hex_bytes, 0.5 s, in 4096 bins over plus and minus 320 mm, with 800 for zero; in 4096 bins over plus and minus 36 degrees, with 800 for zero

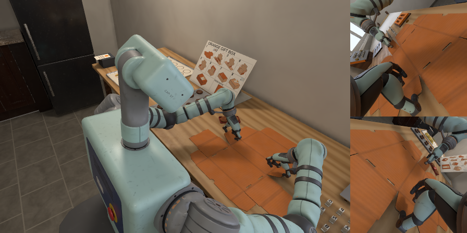R 417 723 573, 10 99 -9, -49 13 86, 32, tips 13 8 91, 13 68 92, 5 37 63. L 270 723 789, -5 99 13, -62 -13 77, 31, tips 13 -9 91, 13 -68 92, 5 -37 63. Base. Camera 757, 0 61 79, 100 0 0

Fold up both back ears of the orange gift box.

80889A7879FD7EA7EEAC38018067FD8008008008008008008097637865FA7CB808AD27FD7F87FE800800800800800800800800800
